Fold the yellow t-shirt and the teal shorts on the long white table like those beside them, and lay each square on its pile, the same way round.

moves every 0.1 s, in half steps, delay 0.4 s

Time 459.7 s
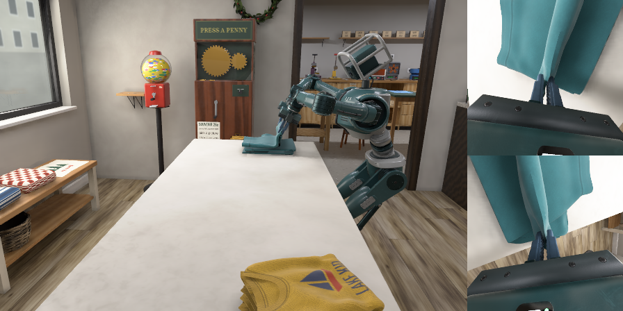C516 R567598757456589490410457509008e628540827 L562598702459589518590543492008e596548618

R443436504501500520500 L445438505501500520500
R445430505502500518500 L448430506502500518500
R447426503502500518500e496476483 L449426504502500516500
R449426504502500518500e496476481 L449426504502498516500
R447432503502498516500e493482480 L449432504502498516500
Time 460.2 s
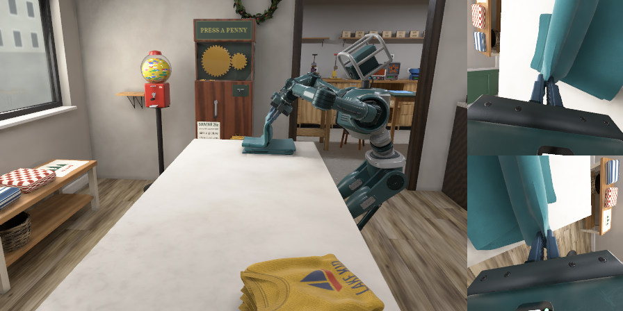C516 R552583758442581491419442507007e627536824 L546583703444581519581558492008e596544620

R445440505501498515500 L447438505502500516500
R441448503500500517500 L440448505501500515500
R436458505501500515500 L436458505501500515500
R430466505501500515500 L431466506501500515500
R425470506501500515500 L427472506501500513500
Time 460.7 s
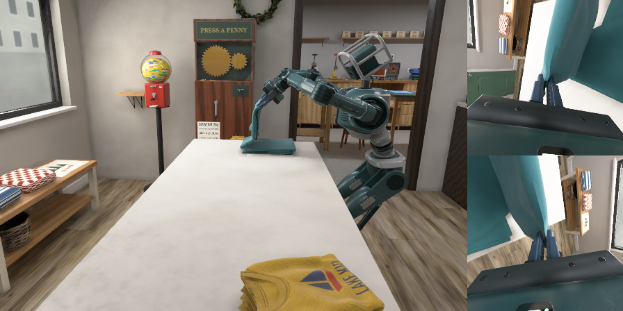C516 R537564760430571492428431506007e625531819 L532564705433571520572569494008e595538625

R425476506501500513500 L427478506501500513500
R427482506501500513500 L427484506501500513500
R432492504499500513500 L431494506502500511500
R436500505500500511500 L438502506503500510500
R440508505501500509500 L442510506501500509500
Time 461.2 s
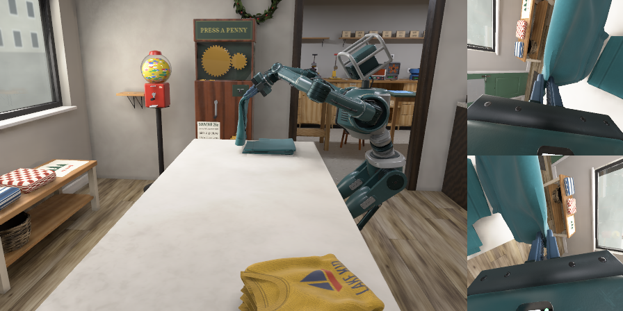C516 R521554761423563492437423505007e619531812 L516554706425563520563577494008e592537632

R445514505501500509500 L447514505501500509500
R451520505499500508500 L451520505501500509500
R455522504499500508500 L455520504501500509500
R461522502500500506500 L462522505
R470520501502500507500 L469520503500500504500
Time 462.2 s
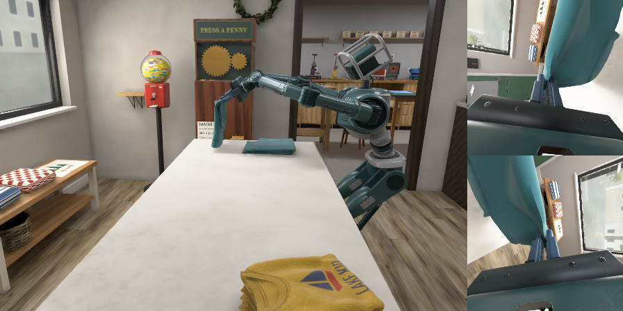C516 R490558764414551493449414504007e605542795 L485558710417551521551586496008e586545649

R537524497499500497500 L536524496
R539528498 L538524495501500498500
R539528498501500498500 L540528496499500497500
R540530496 L540530496499500497500
R538530495499500497500 L539530498
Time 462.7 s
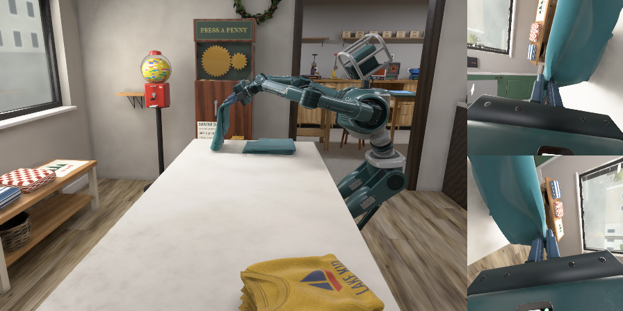C516 R494562763414551493449414504007e609541802 L490562709416551521551586496008e587546642

R536530496 L536530496501500498500
R535528498 L534530496
R533526498501498498500 L533526498
R529522498 L529522496499500497500
R524520499 L525520497
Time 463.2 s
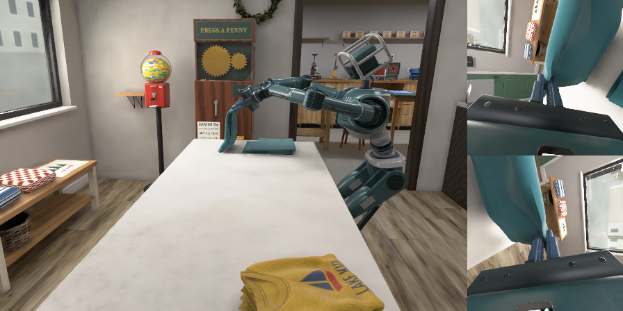C516 R505570762415552493448415504007e613541810 L500570708417552521553585496008e589547634

R520518497 L520516499
R511510498 L511510500
R504502501
hold
L500498500
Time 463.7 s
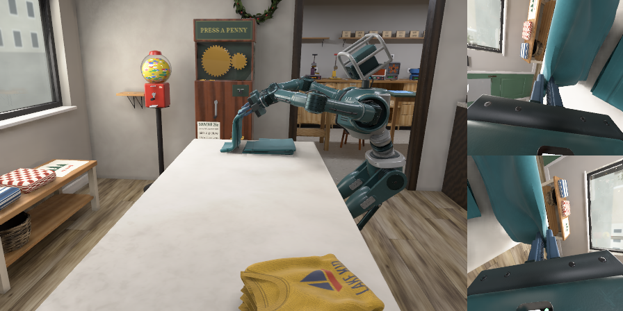C516 R514577761416554493446416504007e616542815 L510578707418554521554584495008e590549629

hold
hold
R501498498
L500498500
hold
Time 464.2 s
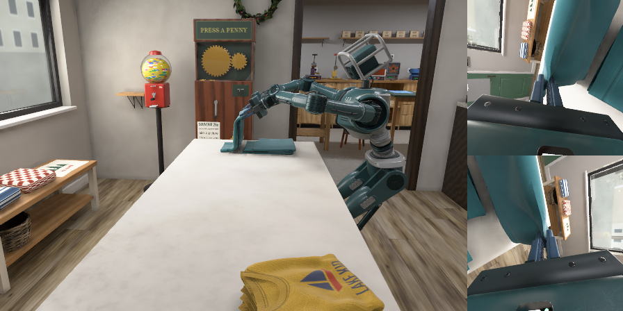C516 R516579761416554493446416504007e616543816 L511579707418554521554584495008e590550628

R500498500
hold
hold
hold
hold
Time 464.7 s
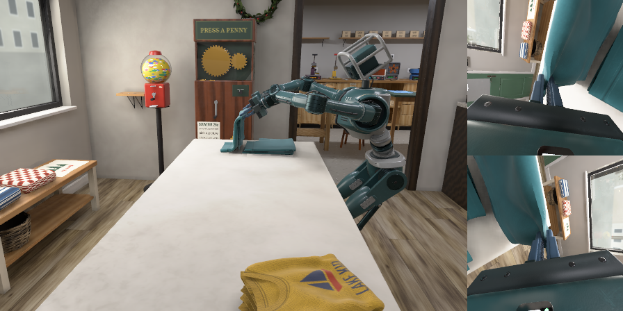C516 R516579761416554493446416504007e616543816 L511579707418554521554584495008e590550628

hold
hold
hold
hold
B498500500
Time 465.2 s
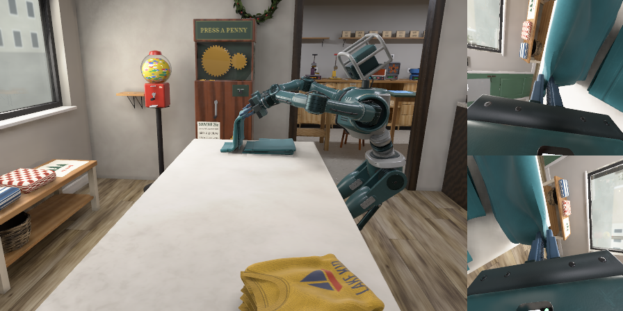C516 R516579761416554493446416504007e616543816 L511579707418554521554584495008e590550628

B488500500
B473499500
B458498500
B451498499
B452499499
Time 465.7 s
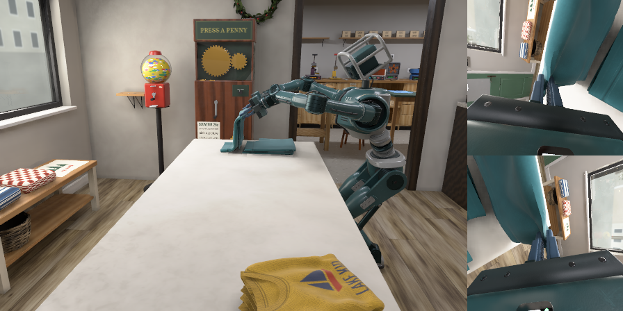C516 R516579761416554493446416504007e617543816 L511579707418554521554584495008e590550628

B461499500
B476499500
hold
hold
hold
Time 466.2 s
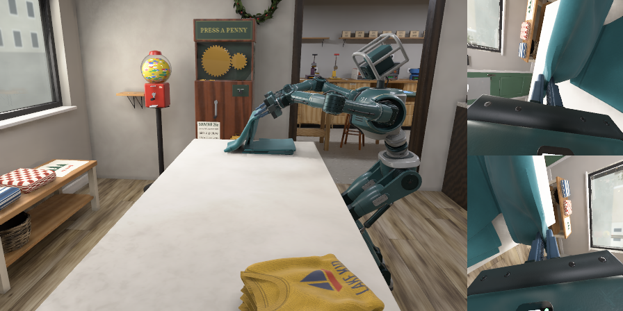C516 R535578760416554493446416504007e638543814 L530579705418554521554584495008e611550626

hold
hold
hold
R500500500
hold
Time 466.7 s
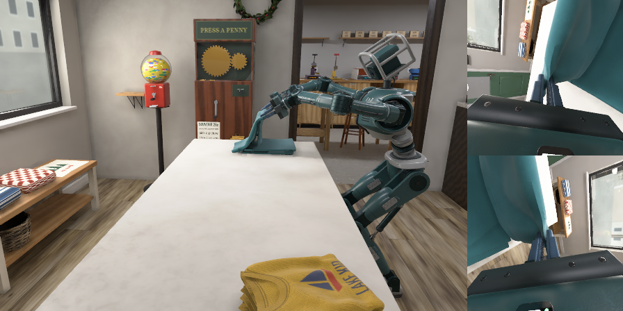C516 R543579759416554493446416504007e644543814 L538579704418554521554584495008e617550626

hold
hold
hold
hold
hold
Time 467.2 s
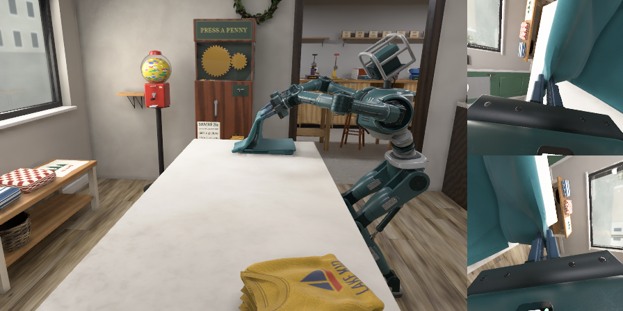C516 R543579759416554493446416504007e644543814 L538579704418554521554584495008e617550626

hold
hold
hold
hold
hold
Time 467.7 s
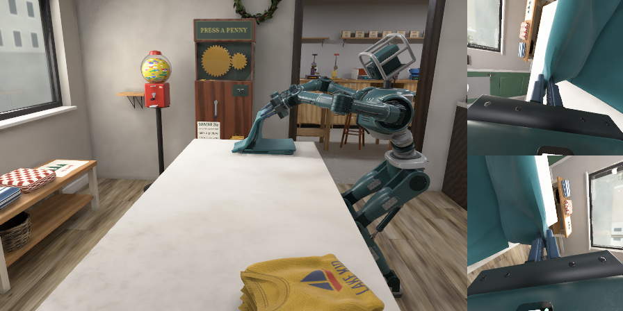C516 R543579759416554493446416504007e644543814 L538579704418554521554584495008e617550626

hold
hold
hold
hold
hold
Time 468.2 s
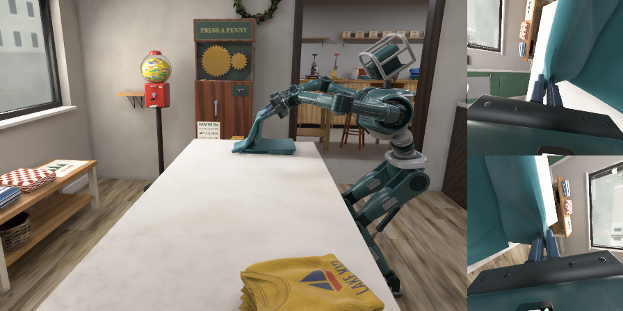C516 R543579759416554493446416504007e644543814 L538579704418554521554584495008e617550626

hold
hold
hold
hold
hold
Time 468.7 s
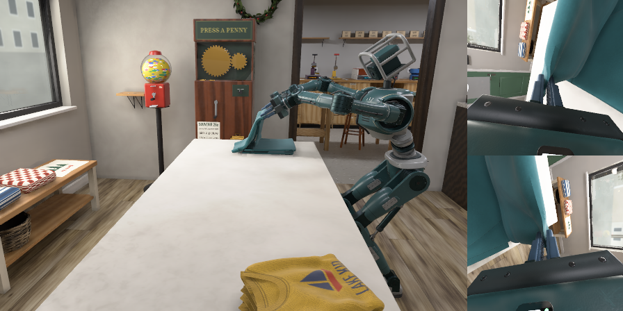C516 R543579759416554493446416504007e644543814 L538579704418554521554584495008e617550626

R509502499 L510502497
R520504497 L519504496
R527506497 L526506495
R529510498 L530510494
R530516499 L532514495
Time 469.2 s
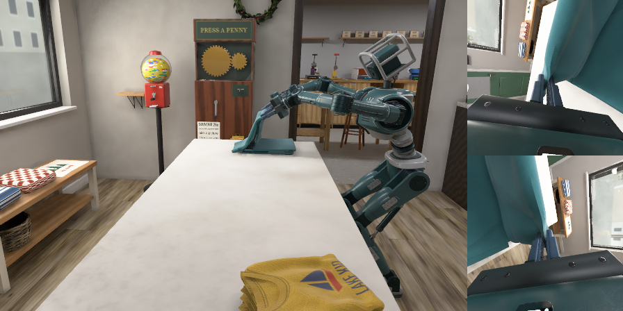C516 R543579759416554493446416504007e644543814 L538579704418554521554584495008e617550626

R531518497 L531516497
R529520498 L530520499
R527520497 L527522497
R522520498 L520520497
R516516498 L516516498
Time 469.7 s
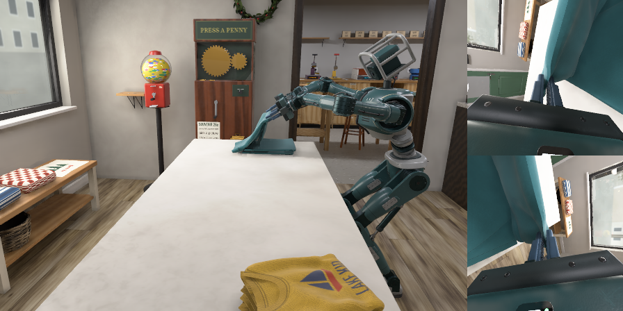C516 R551582758416554493446416504007e646544817 L546582703418554521554584495008e618551622

R509508499 L511510500
hold
hold
hold
hold
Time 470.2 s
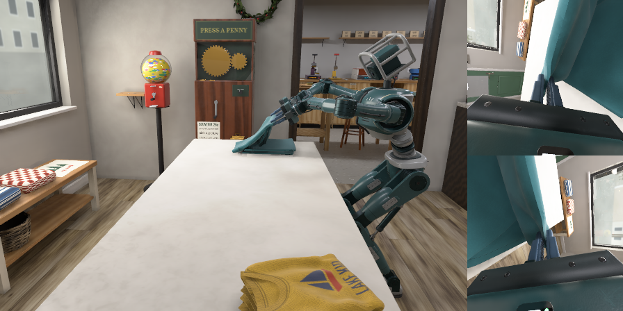C516 R556587757416554493446416504007e648546820 L552587703418554521554584495008e619553620

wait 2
R509508499 L509506499
R518516498 L518516498
R524524499 L525524497
R529526498e507504509 L527526496
R531530497e507506509 L531530497
R534532496 L535532498
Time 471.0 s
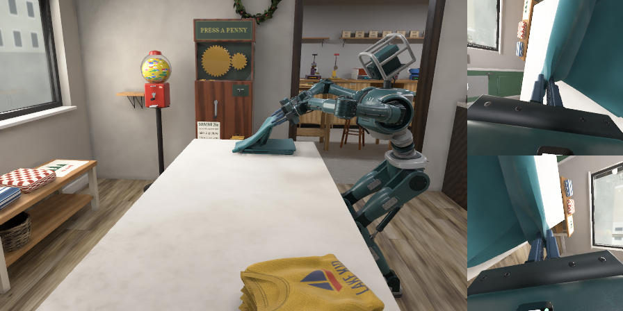C516 R558588757416554493446416504007e648547820 L553588703418554521554584495008e619554619

R537536497498500499500 L536536496e503512493
R537536497 L536538495e503512493
R537538497500500500500 L538538495
R537540497 L537538497
R536538496 L535538498
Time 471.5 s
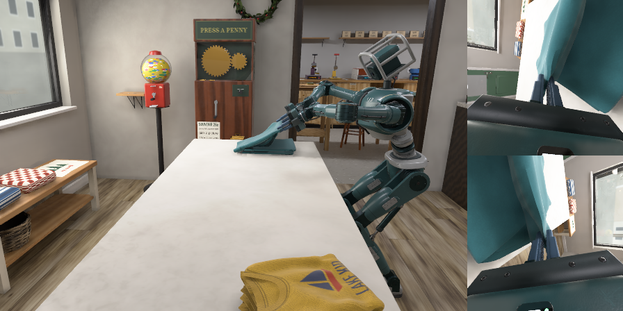C516 R565595756416554493446416504007e649550823 L560595702418554521554584495008e620557617

R533536498 L533536498
R531534497 L531534497
R527530497 L529532496
R522526498 L524526499
R520520499 L520520499
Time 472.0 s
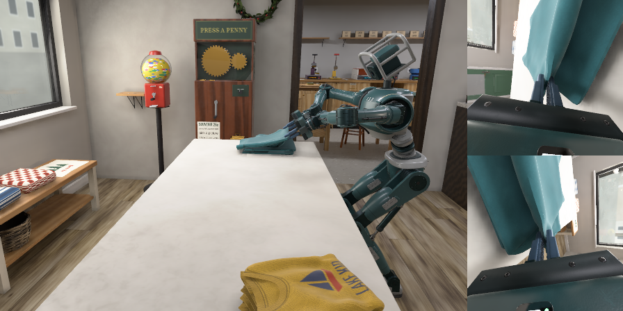C516 R576607755416554493446416505007e651555825 L571606701418554521554584495008e620562616

R511510498 L511512500
R504504500
hold
hold
hold
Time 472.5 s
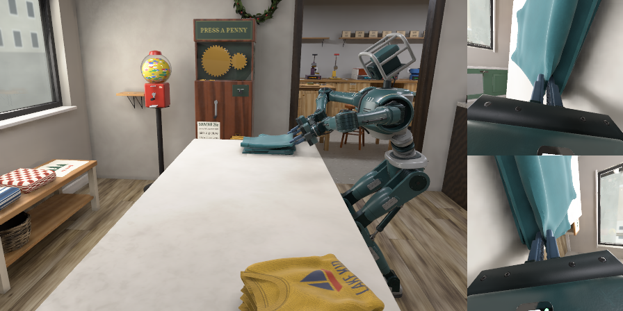C516 R582614755416554493446416504007e651561826 L578614700418554521554584495008e621567615

hold
L500500500
R499500502
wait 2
R500500500
hold
R503500499 L503502499
R507502498499500497500 L507502498501500498500
R511502500500500496500 L511502500500500496500
R513502501500500496500 L511502500500500496500
R509500499500500496527 L509502499500500496527
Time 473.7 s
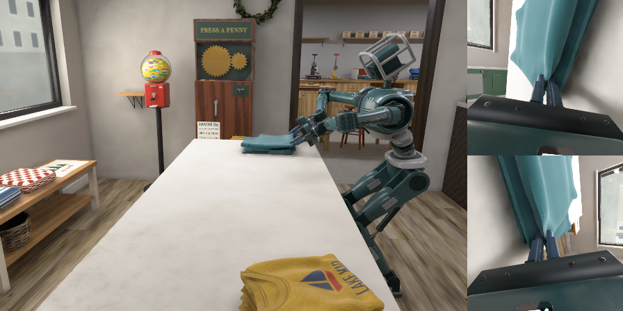C516 R582614755416554493446416504007e651561826 L578614700418554521554584495008e621568615

R503496499 L503498499
R498494499 L496492499
R496494500 L496494499
R496492500e499488497 L498498499
L500500500e497488501
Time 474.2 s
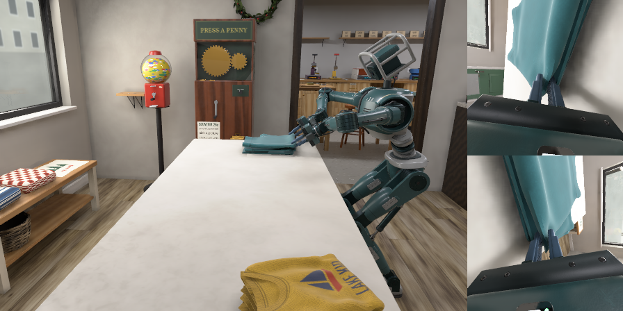C516 R584614755418557493443418505018e652561827 L580614700420557521557582495016e621568615

R507494498501500496500 L507498498500500496500e499490502
R520494499501500492500 L520494497499500491500e501492498
R531490497500500489500e504490500 L534490496500500489500e504488495
R542488497498500484500e512478507 L542486497499500485500
R544478497497498480505e517468506 L540476496499500480504
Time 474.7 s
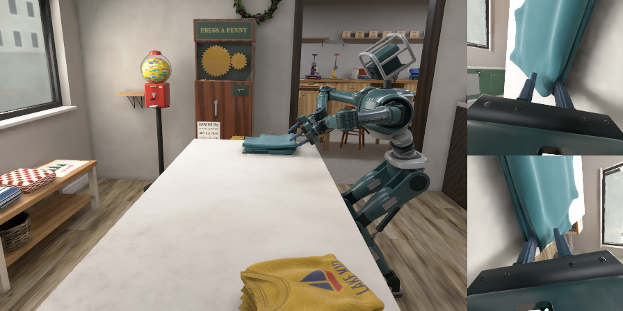C516 R584613755418557493442419505034e652559827 L579613700421557520557582495034e621566615

R537466499498498478500 L536466496499500476500
R524458499497498475504 L524456499499502474504
R513454499497498473500 L513452499501504475500
R502450501497498475504 L503450499501502475505
R494450500495498479500 L494452500502502477500
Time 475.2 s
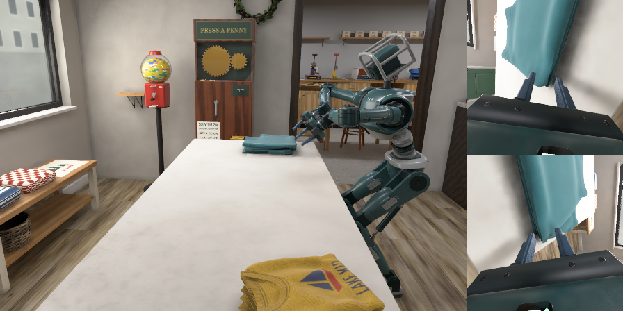C516 R593608754427568491431428506039e654553828 L589608699430568520569572495039e622562614

R487456499495498481503 L488456504501502481500
R485462499496498483500 L486462503501502485500
R489474500497498490500 L489474502502502490500e503480503
R494488500 L494488500e503490497
L498496499501500498503
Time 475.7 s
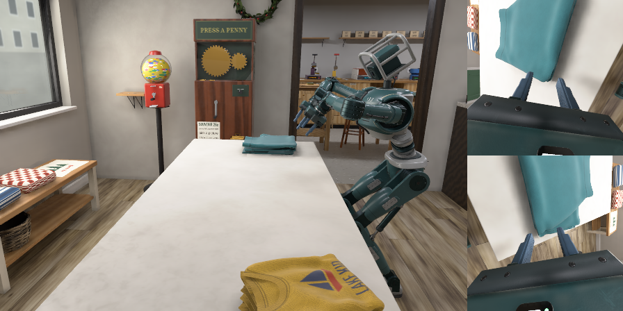C516 R595595754444582487417444507050e658544828 L590595699447582522583555493048e624553611

R500500500
L500502500
hold
hold
hold
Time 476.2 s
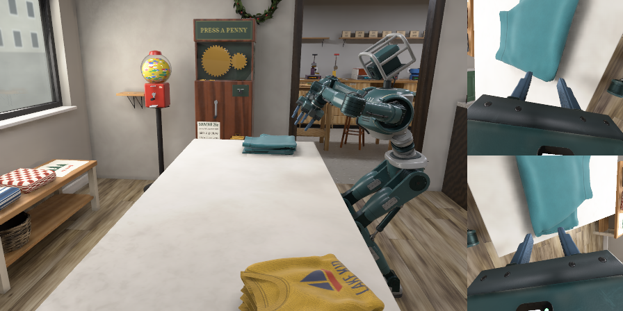C516 R593590754449585485414450507050e658542827 L588590699453585523586550493051e625550612

R502482501499500497509 L502482501501502498509
R504462501496500494524e509482499 L504462500502502494523
R506446500494498493500 L507446498503502493500
R511440500495496492527 L511438498505502493538
R515434499494496493500 L515434499505504493500
R520432497495498496522 L520432497507504494539
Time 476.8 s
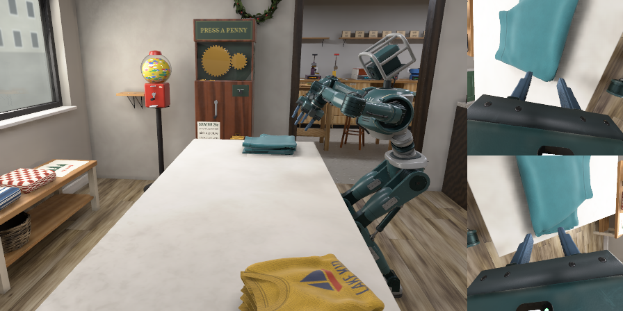C516 R593590754450585485414450507050e658541827 L589590699453585523587549493051e625549612

R525436497494498498500 L524436499
R527442496494496500513 L527442497504502500529
R526452499 L529450498504502500500
R523462500498500499500e516484502 L525462497504502500500e513480494
R513478499498500499500e513486501 L513480499
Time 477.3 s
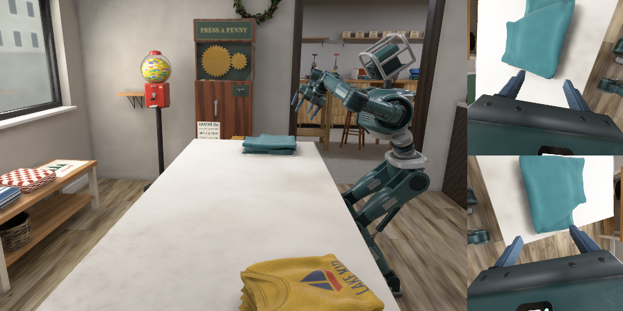C516 R597572754455587478411456507098e661536827 L592573699460587529590544493081e627544611

R504494500e504496501
hold
hold
L501500498
hold
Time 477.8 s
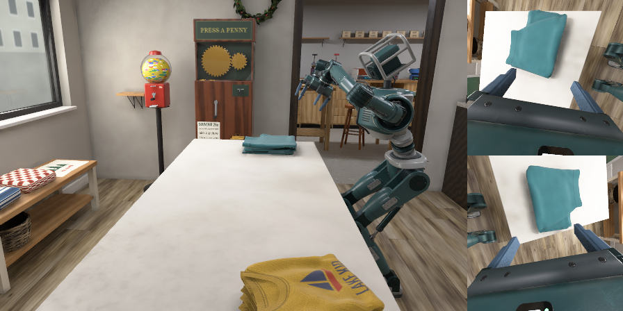C516 R603560753456586475410456507110e666532828 L598561698460586533589544493110e630539610

hold
hold
hold
hold
hold
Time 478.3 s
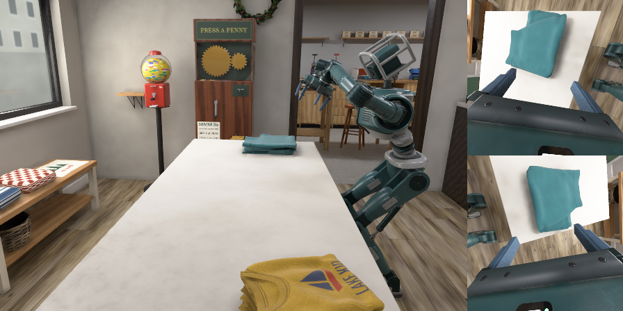C516 R603561753456586474410456507110e665533828 L598561698461586533590544493110e630539610

hold
hold
hold
hold
hold
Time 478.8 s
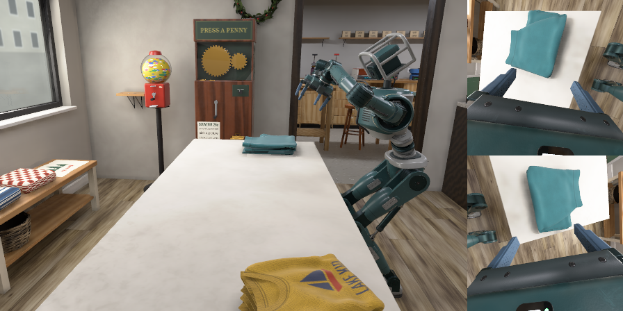C516 R603561753456586474410456507110e665532828 L598561698461586533590544493110e630539610

done
